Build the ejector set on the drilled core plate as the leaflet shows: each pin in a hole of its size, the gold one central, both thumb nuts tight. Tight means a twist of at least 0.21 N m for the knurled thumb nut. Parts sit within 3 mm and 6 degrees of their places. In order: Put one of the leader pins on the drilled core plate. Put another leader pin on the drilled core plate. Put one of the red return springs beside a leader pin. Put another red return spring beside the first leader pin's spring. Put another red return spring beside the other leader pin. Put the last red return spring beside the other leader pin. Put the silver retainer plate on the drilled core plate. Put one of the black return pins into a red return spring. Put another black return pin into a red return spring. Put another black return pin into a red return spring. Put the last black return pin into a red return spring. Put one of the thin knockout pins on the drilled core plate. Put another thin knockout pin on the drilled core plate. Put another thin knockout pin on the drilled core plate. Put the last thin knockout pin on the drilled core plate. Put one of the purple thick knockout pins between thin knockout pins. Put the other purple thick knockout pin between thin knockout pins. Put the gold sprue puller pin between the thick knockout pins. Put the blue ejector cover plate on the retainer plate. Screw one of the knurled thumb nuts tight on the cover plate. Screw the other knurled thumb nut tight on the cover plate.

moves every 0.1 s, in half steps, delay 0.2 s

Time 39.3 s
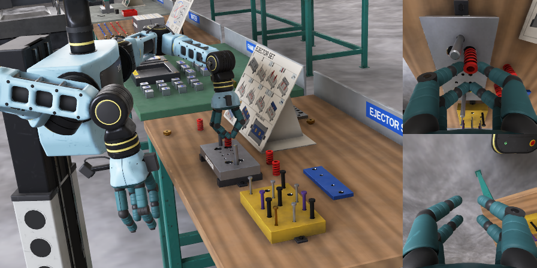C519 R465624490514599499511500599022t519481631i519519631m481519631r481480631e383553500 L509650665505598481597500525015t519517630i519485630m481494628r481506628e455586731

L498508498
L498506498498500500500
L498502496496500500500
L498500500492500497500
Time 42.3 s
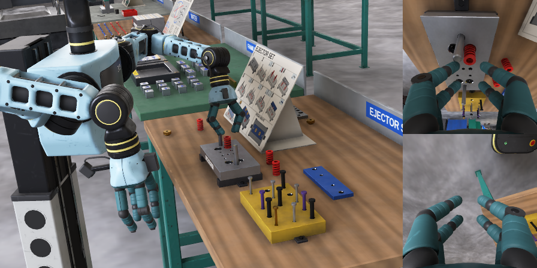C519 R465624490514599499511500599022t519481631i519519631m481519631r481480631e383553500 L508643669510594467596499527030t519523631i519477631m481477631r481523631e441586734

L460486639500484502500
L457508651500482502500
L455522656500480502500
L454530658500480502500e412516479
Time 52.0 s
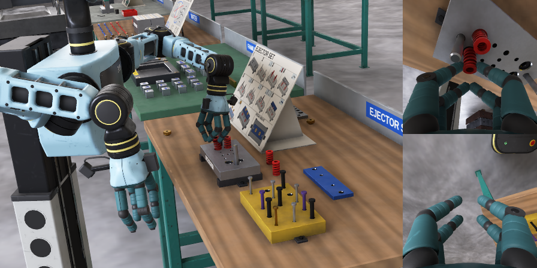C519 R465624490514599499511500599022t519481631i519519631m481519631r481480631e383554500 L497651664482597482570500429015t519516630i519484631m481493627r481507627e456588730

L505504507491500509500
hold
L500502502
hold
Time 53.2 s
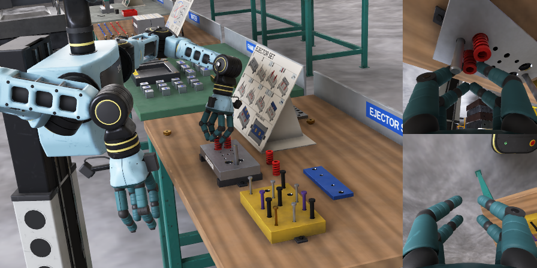C519 R465624490514599499511500599022t519481631i519519631m481519631r481480631e383554500 L498652665474593475570500429015t519516630i519484631m481493627r481507627e456588730

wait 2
Lt500496499i500507498m500501500r500499500
Lt500499500i500499500m500499500r500499500
Lt500502500i500498500m500498500r500502500
Lt500504500i500497500m500496500r500504500
Lm500497500
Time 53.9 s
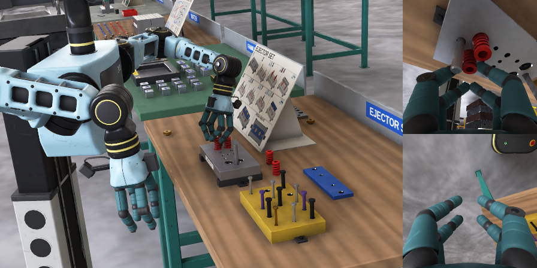C519 R465624490514599499511500599022t519481631i519519631m481519631r481480631e383554500 L498652665474593475570500429018t519516630i519482631m481492627r481507627e456588730

Lm500496501r500504501
Li500498500m500493502r500507502
Lm500492503r500508503
Lt500501501m500493503r500508503
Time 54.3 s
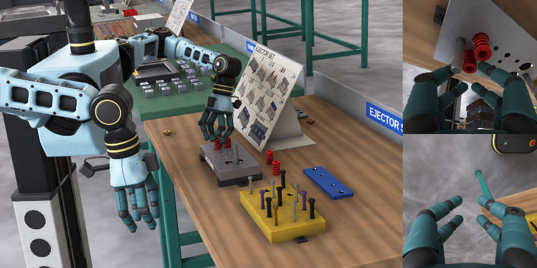C519 R465624490514599499511500599022t519481631i519519631m481519631r481480631e383554500 L498652665474593475570500429023t519520630i519480631m481487628r481512628e456588730

Lm500495502r500506502
L498488500t500503500i500497500m500494501r500506501
L500468500500502500500
L515450489500508500500t500502500e521486494
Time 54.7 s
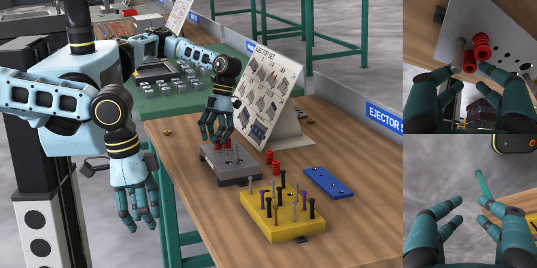C519 R465624490514599499511500599022t519481631i519519631m481519631r481480631e383554500 L498652665474593475570500429026t519521631i519479631m481481631r481519631e456588730

L539444472500516500500e554484477
Re500494500 L571456449500526500500r500501500e595484453
L599478429500536500500e626490428
L619500415500544498500e640498401
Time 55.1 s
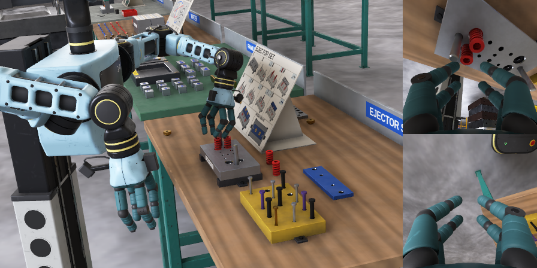C519 R464624490514599499511500599022t519481631i519519631m481519631r481480631e383553500 L501645663473593477566500425031t519523631i519476631m481477631r481523631e463586727

L627516410500550496500e638502379
L625530410500550496500e624510363
L619542413500546496500e604514358
L598552427500536496500
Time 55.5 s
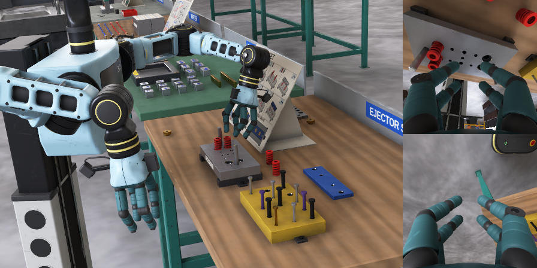C519 R465624490514599499511500599022t519481631i519519631m481519631r481480631e383553501 L520645650468593484546501411031t519523631i519476631m481477631r481523631e486586709

L567556448500526496500
L539548472500516496500
hold
hold
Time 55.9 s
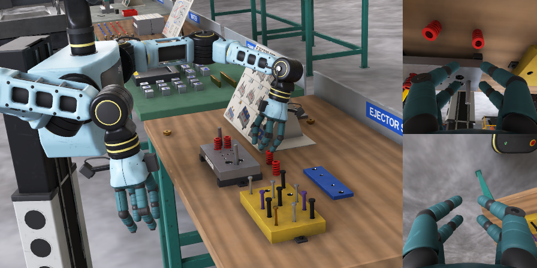C519 R465624489514599499511500599022t519481631i519519631m481519631r481480631e383554501 L536653638465593491526501404031t519523631i519476631m481477631r481523631e496589691

hold
L498502502
hold
hold
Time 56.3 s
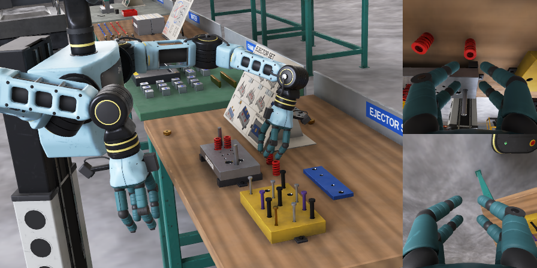C519 R464624490514599499511500599022t519481631i519519631m481519631r481480631e383554501 L537655638466594492525501403031t519523631i519476631m481477631r481523631e497590690

hold
L500508502
L502516502
L502528502
L502534502
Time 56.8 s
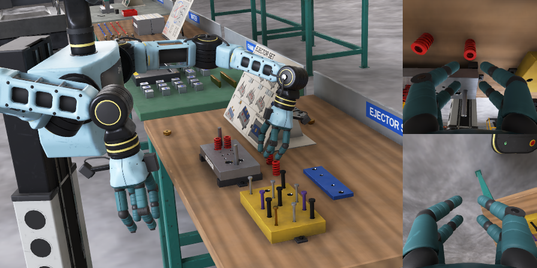C519 R464624490514599499511500599022t519481631i519519631m481519631r481480631e383554501 L537656638466594492525500403031t519523631i519476631m481477631r481523631e497591690

L500534502
L500528502
hold
L498508502
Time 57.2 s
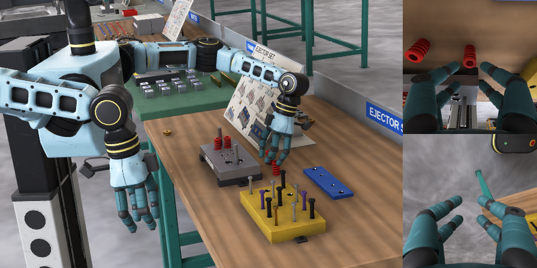C519 R465624490514599499511500599022t519481631i519519631m481519631r481480631e383554501 L538661638466594492525501403031t519523631i519476631m481477631r481523631e497593688

hold
Lt500495500i500505500m500505500r500495500
hold
Lt500495500i500505500m500505500
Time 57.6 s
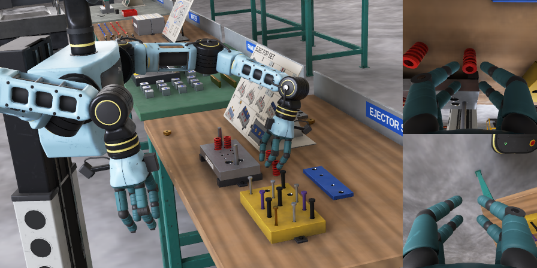C519 R465624490514599499511500599022t519481631i519519631m481519631r481480631e383554501 L538663638466594492525500403030t519523631i519476631m481477631r481523631e497594688

Lt500498500m500502500
Lt500495498i500507498m500507498r500493498
Lt500498499i500503499m500503499r500498499
Lt500495499i500508498m500507498r500493498
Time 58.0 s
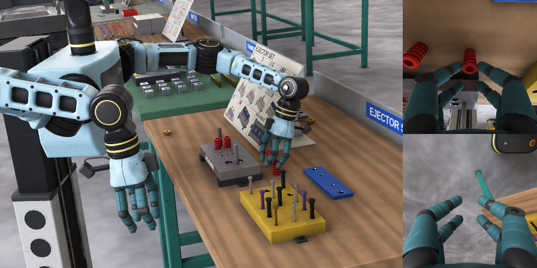C519 R465624490514599499511500599022t519481631i519519631m481519631r481480631e383554501 L538663638466594492525500403020t519518631i519481631m481482631r481518631e497594688

Lt500492497i500513495m500510496r500490496
Lt500491497i500514495m500511496r500489496
Lt500490497i500514495m500509497r500491497
hold
